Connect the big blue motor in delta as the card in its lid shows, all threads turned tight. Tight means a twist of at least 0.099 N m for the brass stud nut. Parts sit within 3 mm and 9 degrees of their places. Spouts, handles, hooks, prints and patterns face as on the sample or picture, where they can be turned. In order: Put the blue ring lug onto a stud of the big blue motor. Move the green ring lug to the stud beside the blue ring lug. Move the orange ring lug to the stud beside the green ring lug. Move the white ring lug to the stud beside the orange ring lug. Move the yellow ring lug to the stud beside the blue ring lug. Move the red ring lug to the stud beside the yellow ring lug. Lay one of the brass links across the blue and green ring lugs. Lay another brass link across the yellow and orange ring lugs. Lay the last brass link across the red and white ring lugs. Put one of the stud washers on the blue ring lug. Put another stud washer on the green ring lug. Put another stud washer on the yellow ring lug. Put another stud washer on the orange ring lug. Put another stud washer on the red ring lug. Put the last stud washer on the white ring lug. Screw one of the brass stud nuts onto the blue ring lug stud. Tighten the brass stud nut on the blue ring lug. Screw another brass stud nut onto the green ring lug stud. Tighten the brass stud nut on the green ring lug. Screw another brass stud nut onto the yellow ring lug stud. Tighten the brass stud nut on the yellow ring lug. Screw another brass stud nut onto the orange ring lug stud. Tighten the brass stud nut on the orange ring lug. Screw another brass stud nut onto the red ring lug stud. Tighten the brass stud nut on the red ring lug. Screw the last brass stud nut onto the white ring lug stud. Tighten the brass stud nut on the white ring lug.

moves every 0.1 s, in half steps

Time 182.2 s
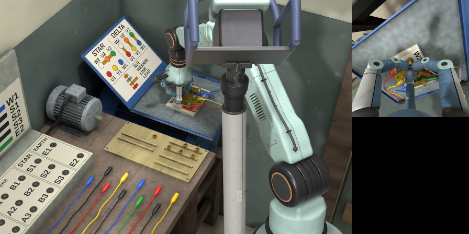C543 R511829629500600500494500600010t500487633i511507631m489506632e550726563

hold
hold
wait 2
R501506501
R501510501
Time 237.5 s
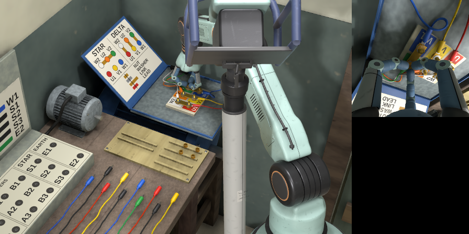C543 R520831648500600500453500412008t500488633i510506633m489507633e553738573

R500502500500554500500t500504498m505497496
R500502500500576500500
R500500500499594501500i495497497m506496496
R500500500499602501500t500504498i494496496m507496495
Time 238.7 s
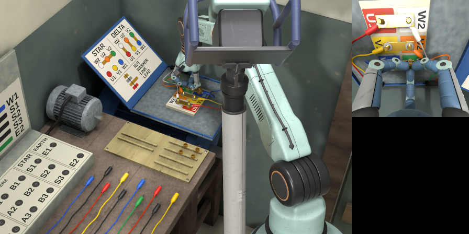C543 R520831648500600500456500590008t500488632i510506632m489506632e553738573

R503500500500604500500
R503500500500604500500
R503500500499602501500t500504498i493495495m507496495
R503500500500604503500
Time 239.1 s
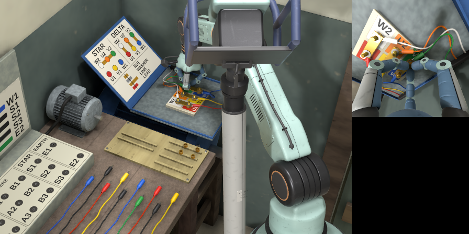C543 R520831648500600500533500594007t500488632i510506632m490506632e553738574

R501500499500604500500
R501500499500604500500
R501502499500604500500
R501502499500604500500
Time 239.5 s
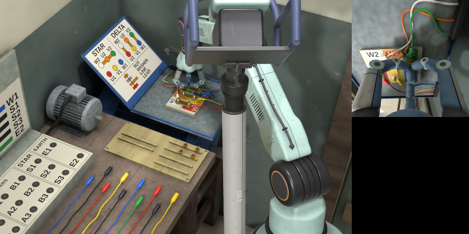C543 R520831648500600500591500542007t500488632i510506633m490506632e553738573

R500500500499604501500
R500500500499602501500
R500500500500602500500
R500500500500604500500
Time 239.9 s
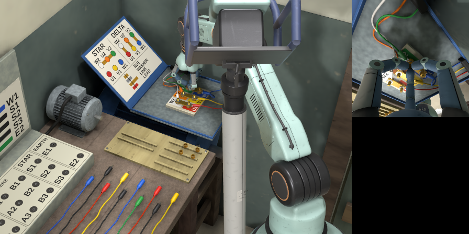C543 R520831648500600500594500466007t500488633i510506633m490506632e553738574

R500500500500600500500
R500500500500586500500
R500500500500566500500
R500500500500536500500
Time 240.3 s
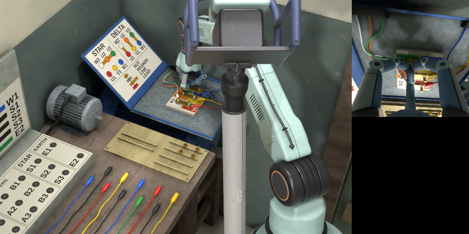C543 R520831648500600500560500420007t500488633i510506633m490506632e553738573

Rt500504498i494496495m506498496
Rt500503499i495497496m505498497
hold
Rt500502499i496497497m504499497
R500500500500496500500t500501500i499499499m501500499
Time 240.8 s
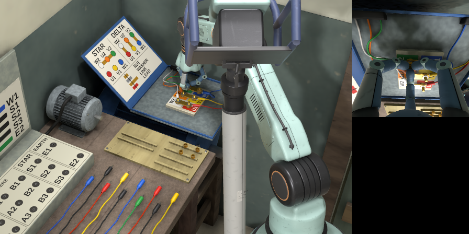C543 R520831648500600500559500419007t500488633i510506633m490506633e553738573

R500500500500488500500t500499500i501500500m499500500
R500500500500470500500t500496500i503502500m497502500
R500502500500448500500m497502500
R500500500500422500500i503502500
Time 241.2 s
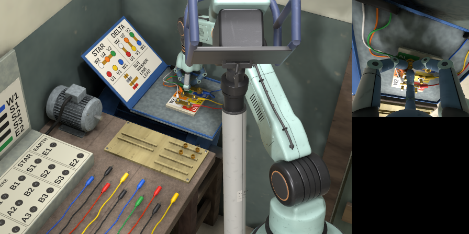C543 R520831648500600500581500441014t500485633i512507633m487507632e553738573

R500500500500404500500
R500500500500400500500
R500500500501396499500
R500500500501396499500
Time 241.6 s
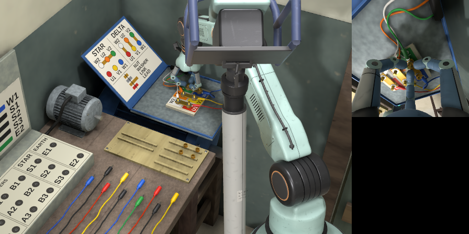C543 R520831648500600500599500514015t500484633i514508633m487508632e553738573

R500500500500396500500
R500500500500398500500
R501500501500398500500
R500500500500398500500
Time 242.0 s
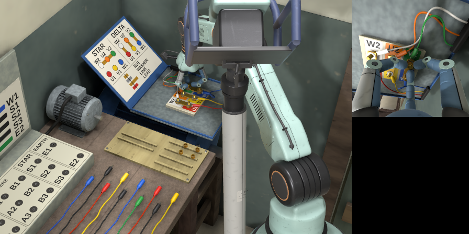C543 R520831648500600500560500580015t500484633i514508633m487508632e553738573

R500500500501396499500
R500500500501396499500
R500500500500398500500
R500500500500396500500
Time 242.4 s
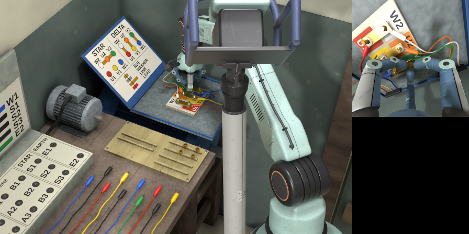C543 R520831648500600500485500599015t500484633i514508633m487508632e553738573

R500500500501398499500
R500500500501396499500
R500500500500396497500
R500500500499396499500
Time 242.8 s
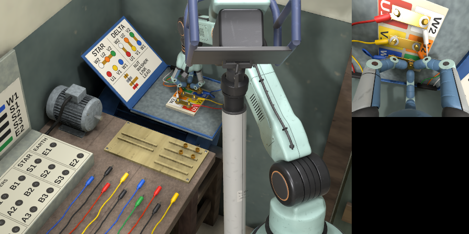C543 R520831648500600500420500559015t500484633i514508633m487508632e553738573

R500500500500396500500
R500500500500396500500
R500500500501396499500
R500500500501398499500
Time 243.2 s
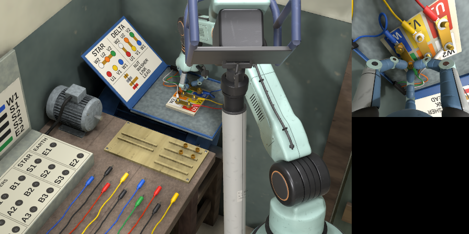C543 R520831648500600500401500484015t500484633i514508633m487508632e553738573

R500500500500396500500
R500500500500398500500
R500500500501400499500
R500500500501416499500
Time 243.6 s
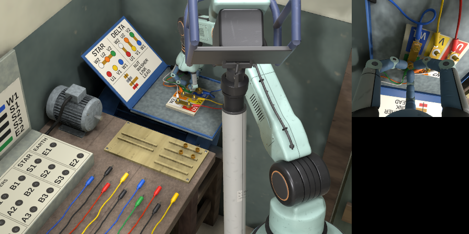C543 R520831648500600500439500420015t500484633i514508633m487508632e553738573

R500500500500436500500
R500500500500464500500
R500500500500488500500
hold
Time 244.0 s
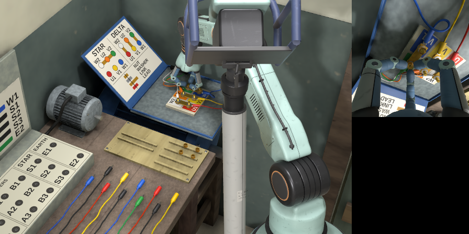C543 R520831648500600500459500409015t500484633i514508633m487508632e553738573

hold
Rt500506500i496497500m504497500
R500500500500502500500
R500500500500506500500t500505500i496497500m504497500
R500500500500512500500t500500499i495498500m502499500
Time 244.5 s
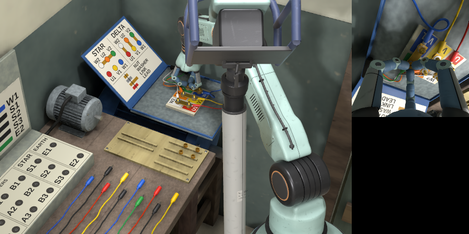C543 R520831648500600500456500410008t500489633i510506633m489506633e553738573

R501502499500532500500t500501499i499500499m502499499
R500502500500554500500t500503498i496498497m504498497
R500502500500576500500t500505497i495497495m507497495
R500502500499594501500t500505497i494497495
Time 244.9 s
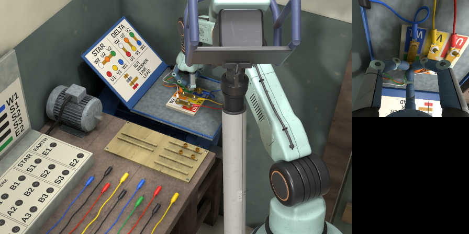C543 R520831648500600500420500439007t500489633i510506633m489506633e553738573

R500502500499602501500t500506496m508496494
R500502500500604500500i493496494
R500502500500602500500
R500502500499602501500
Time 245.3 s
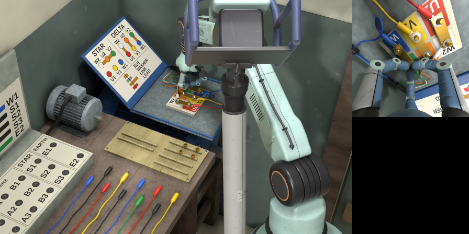C543 R520831648500600500401500514007t500489633i510506633m489506633e553738573

R500502500499604501500
R500502500500604500500
R500502500500604500500
R500502500499604501500
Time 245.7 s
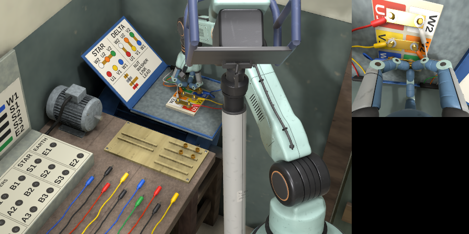C543 R520831648500600500440500580007t500489633i510506633m489506633e553738573

R501502501499604501500
R501502501500604500500
R501502501500602500500
R501502501500604503500
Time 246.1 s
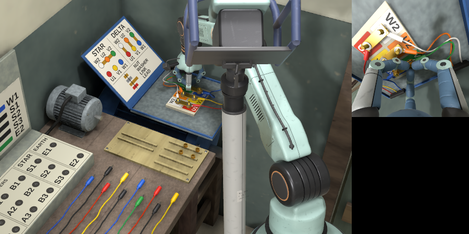C543 R520831648500600500514500599007t500489633i510506633m490506633e553738574

R501502501500604503500
R501502501500604500500
R501502501500604500500
R503502500500602500500
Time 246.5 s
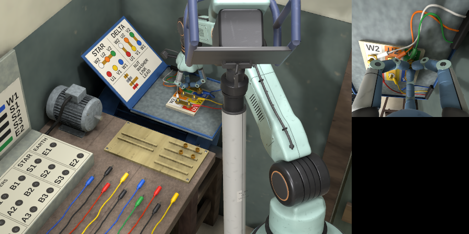C543 R520831648500600500580500559007t500489633i510506633m490506633e553738573

R503502500499604501500
R503502500499602501500
R503502500500602500500
R503502500500604500500
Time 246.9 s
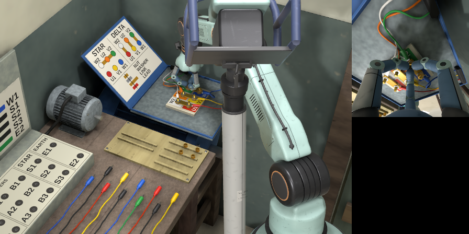C543 R520831648500600500599500485007t500489633i510506632m490506633e553738574

R501502499500602500500
R501502499500600500500
R501502499499586501500
R501502499499566501500
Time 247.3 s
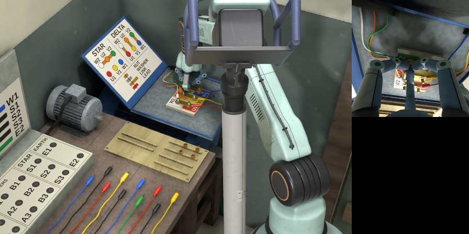C543 R520831648500600500567500426007t500489633i510506632m489506633e553738573

R501502499500536500500
R501502499500512500500
Rt500505497i492495494
hold
Rt500504498i494496496m506497496
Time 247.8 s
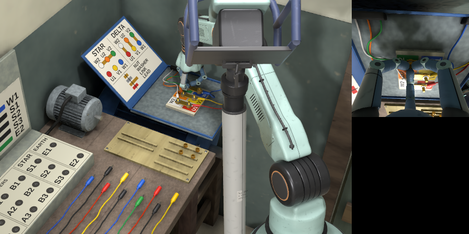C543 R520831648500600500558501419007t500489633i510506632m489506633e553738573

R501502499499494499500t500501500i498499499m502499499
R501502499499488499500t500499500i501501500m499501500
R501502499500468500500t500497500i503502500m497502500
R500502500500446500500t500496500i504502500m496502500
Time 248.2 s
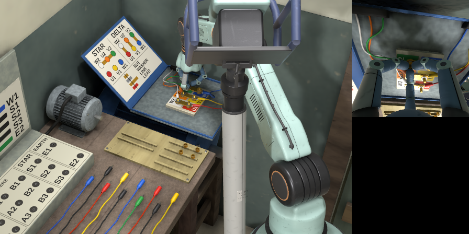C543 R521831648500600500567500426010t500487633i511506632m489506633e553738574

R500500500500422500500m497502500
R500500500501404499500m499501500
R500500500501398499500
R500498500500396500500
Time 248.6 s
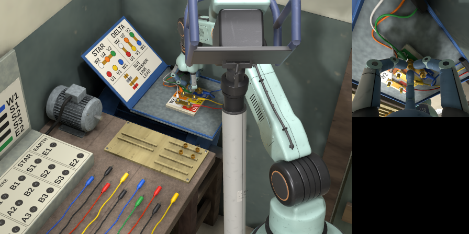C543 R521832648500600500599500485016t500484633i514508633m486508633e553738573

R500500500500398500500
R500500500500396500500
R500500500500396500500
R500500500500396500500
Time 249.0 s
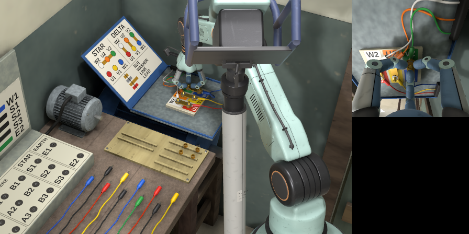C543 R520831648500600500580500560016t500484633i514508633m486507632e553738574

R500500500501398499500
R500500500501396499500
R500500500500396500500
R500500500500396500500
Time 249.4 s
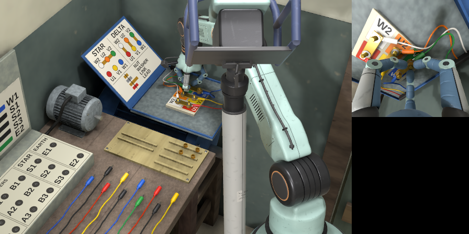C543 R520831648500600500514500599016t500484633i514508633m486508632e553738573

R500500500500396500500
R500500500500396500500
R500500500501396499500
R500500500501398499500
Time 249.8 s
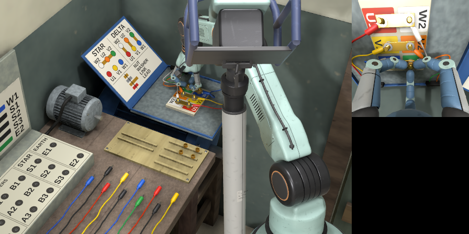C543 R521831648500600500439500580016t500484633i514508633m486508632e553738573

R500500500500398500500
R500500500500396500500
R500500500501396499500
R500500500501396499500
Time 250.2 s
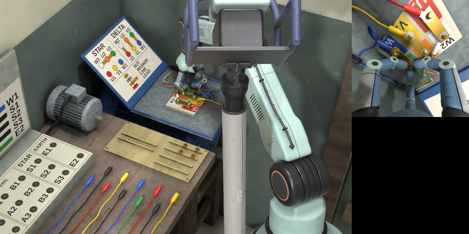C543 R520831648500600500401500514016t500484633i514508633m486508632e553738573

R500500500501396499500
R500502500501398499500
R500500500500396500500
R500500500500400500500
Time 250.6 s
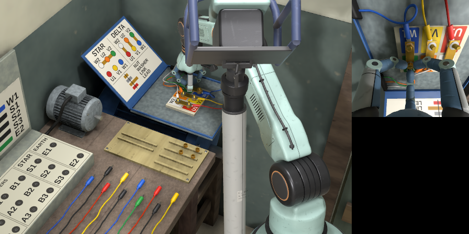C543 R520831648500600500421500439016t500484633i514508632m486508632e553738573

R500500500501416499500
R500500500501436499500
R500500500500462500500
hold
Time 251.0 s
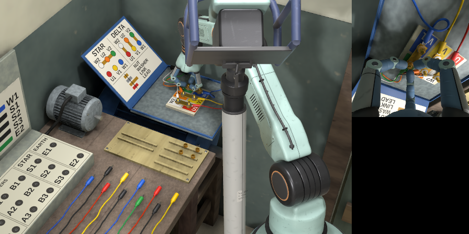C543 R520832648500600500459500409016t500484633i514508632m486508632e553738573

hold
hold
Rt500505500i496498500m504498500
R500500500500502500500
R500500500500506500500t500505500i496498500m504498500
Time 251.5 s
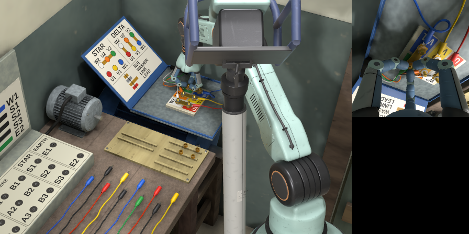C543 R521832648500600500459500409010t500488633i512506633m489507633e553738573

R500500500500512500500t500500499i496498500m500499500
R500500500500532500500t500499499i496498500
R500500500500556500500t500504498i496498497m504497497
R499502501500580500500t500505498i495498496m506497496
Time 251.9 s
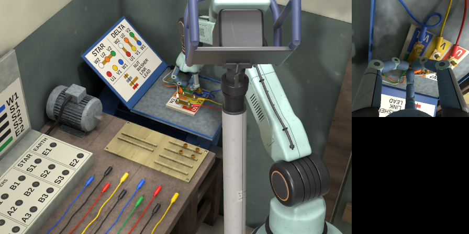C543 R521831648500600500438500422008t500488632i509505633m488506633e553738573

R499502501499598501500i495497495m507496495
R500502500499606501500t500505497i494496495m507496495
R500502500500606500500i493495495m508496495
R499502501500608500500t500506496i492495494m509495494
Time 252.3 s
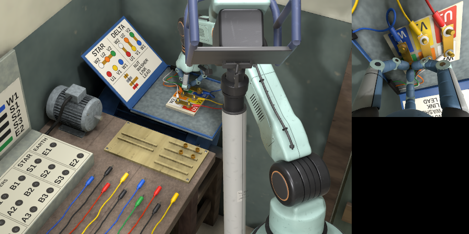C543 R520831648500600500401500488007t500489633i510506633m489506633e553738573

R499502501499608501500
R501502501499608501500t500507495i491494493m510495493
R501500501499608501500
R501500501499608501500t500508495i490493492m511494492
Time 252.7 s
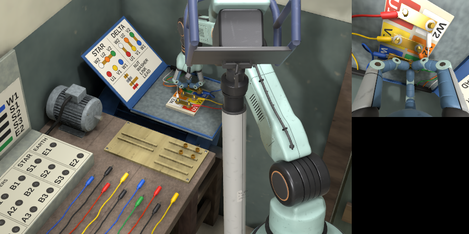C543 R520831648500600500424500565007t500489633i510506633m489506633e553738573

R501500501500606500500t500509494i489493491m512494491
R501500501500606500500
R501502501499608501500t500510493i488492490m513493490
R501500501499608501500i487492489m514493490
